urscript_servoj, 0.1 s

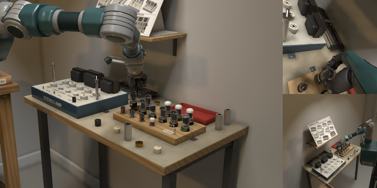R joints 39 94 -67 111 77 -26 7, 435 -389 890, 0 -1 -100, 96 29 0, 21, tips 15 29 124, 24 66 125, 6 65 125, -9 40 59, -20 37 55. Torso joints 728. Base. Camera -872 -987 1361, 87 38 -31, 40 -92 1
servoj([0.6728, 1.6339, -1.1617, 1.9362, 1.3415, -0.4586, 0.1169])
rq_move(200)
set_thumb([0.015, 0.029, 0.124])
set_index([0.024, 0.066, 0.125])
set_middle([0.006, 0.065, 0.125])
set_ring([-0.009, 0.040, 0.059])
set_little([-0.020, 0.037, 0.055])
set_torso([0.728])
set_base([0.000, 0.000, 0.0000])

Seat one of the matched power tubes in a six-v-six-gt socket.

servoj([0.7173, 1.6482, -1.0951, 2.0235, 1.3418, -0.5729, 0.1735])
rq_move(239)
set_thumb([0.017, 0.051, 0.117])
set_index([0.022, 0.054, 0.121])
set_middle([0.006, 0.055, 0.121])
set_ring([-0.010, 0.040, 0.059])
set_little([-0.019, 0.037, 0.055])
